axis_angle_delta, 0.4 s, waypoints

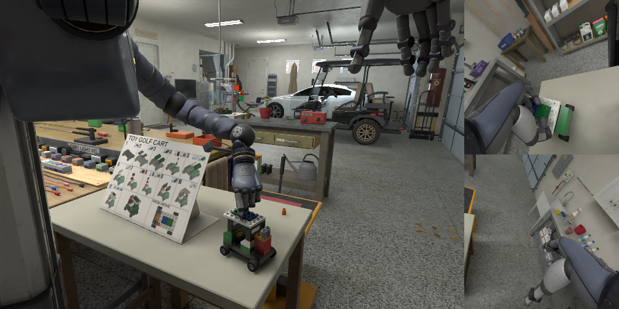R 441 -316 485, 0 0 -100, 100 0 0, 96, tips 15 -12 123, 21 106 124, 4 106 125, -13 107 122, -28 104 102. L 378 15 116, 1 -1 -100, 35 94 -1, 16, tips 17 -25 106, 18 -68 106, 6 -45 63, -10 -43 56, -22 -41 51. Base. Camera 83 -595 458, 39 89 -25, 92 -40 1

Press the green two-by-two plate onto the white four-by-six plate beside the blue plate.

right position: 0.2 0.0 0.0; rotation: 0.46 0.86 -0.20 0.1
left position: 0.1 0.0 0.0; gripper: 0.1; thumb: 0.1 -1.0 -0.3; index: 0.2 1.1 -0.2; middle: 0.0 0.0 0.0; ring: 0.0 0.1 0.1; little: 0.0 0.0 0.0
base: 0.0 0.0 0.0
